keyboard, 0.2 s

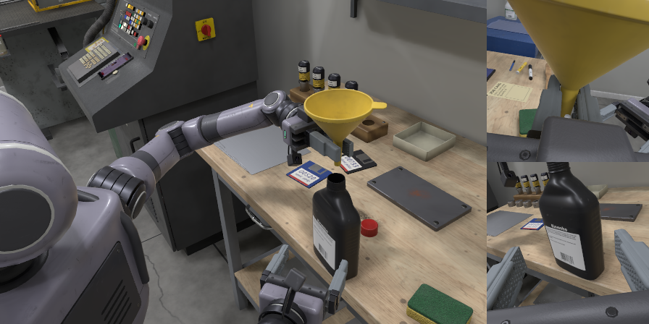R 60 568 526, 43 9 90, 90 1 -43, 94. L 129 426 654, 46 -1 -89, -89 0 -46, 17. Camera 712, -6 55 83, 99 10 0

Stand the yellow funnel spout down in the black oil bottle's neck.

L> a1 f11 s6 x4
